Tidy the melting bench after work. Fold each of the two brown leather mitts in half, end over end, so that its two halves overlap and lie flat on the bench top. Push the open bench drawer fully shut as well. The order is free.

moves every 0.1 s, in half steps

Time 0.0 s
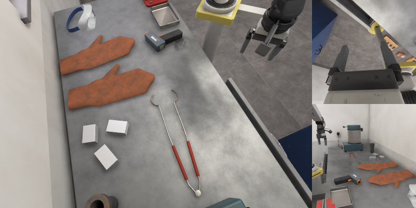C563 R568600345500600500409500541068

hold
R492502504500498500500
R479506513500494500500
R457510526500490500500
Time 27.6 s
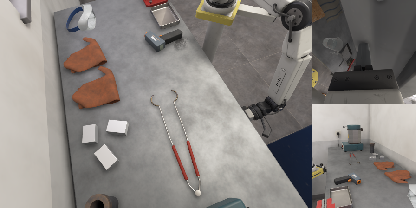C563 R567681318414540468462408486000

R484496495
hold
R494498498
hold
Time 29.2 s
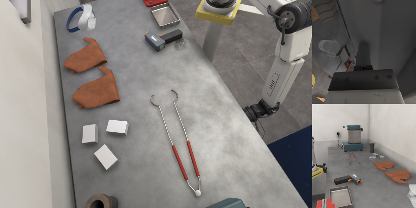C563 R560680316413538467465407486000

R486500495
R500500500
hold
hold
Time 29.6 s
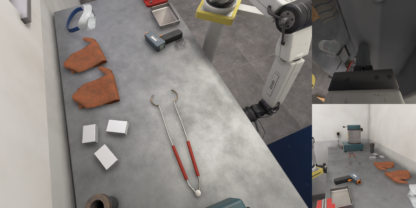C563 R560680316413538468465407487000

hold
hold
hold
R514500505500500498510
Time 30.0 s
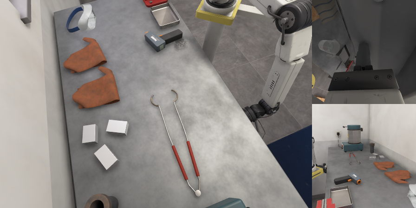C563 R560680316413538468465407487000

R531498513502500492525
R555494521505500486500
R573488529507500482519
R580474532509500476500
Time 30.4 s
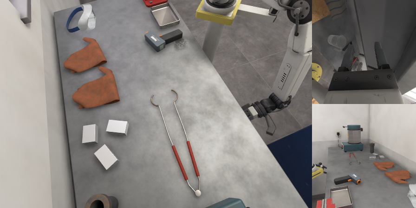C563 R573678321418548469455413483044

R574462535511500471518
R562450533511500469500
R551448530511500471507
R537456522509500478500
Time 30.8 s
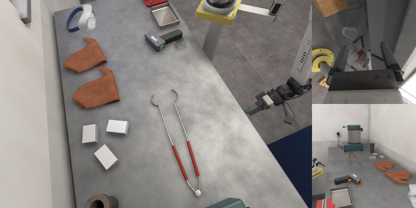C563 R586668328431567473437426477068

R525472515507500486500
R512486507
R504496502500500498500
hold
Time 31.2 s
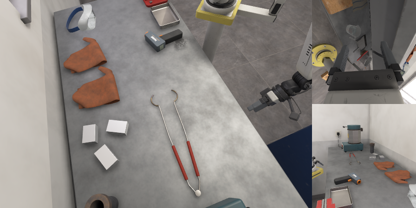C563 R588665329434571475434429475068

hold
hold
hold
hold
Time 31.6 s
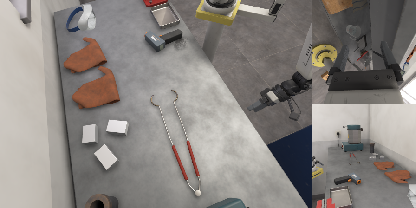C563 R588665329434571475434429475068

hold
hold
hold
hold
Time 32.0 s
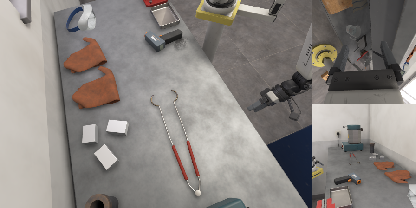C563 R588665329434571475434429475068

hold
hold
hold
hold
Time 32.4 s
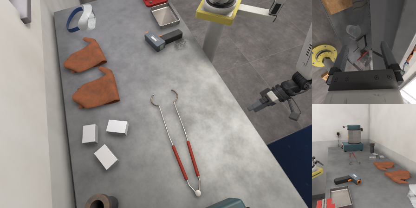C563 R588665329434570475434429475068

done
